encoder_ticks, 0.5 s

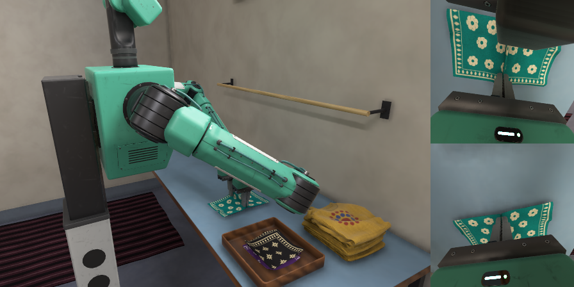R joints 55 24 -87 101 57 -78 -12, 471 -15 28, 0 12 -99, -100 0 0, 2. L joints 83 27 -123 107 72 -51 -4, 469 86 29, -1 -12 -99, -100 0 1, 2. Torso joints 736. Base. Camera -109 -902 637, 43 85 -31, 89 -46 -3
2670,2324,1054,3203,2700,1159,1912,2,2992,2359,646,3260,2866,1473,2002,2,736,0,0,2048

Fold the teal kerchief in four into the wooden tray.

2712,2336,1087,3264,2746,1098,1937,0,3059,2375,668,3317,2923,1434,2003,0,737,0,0,2048
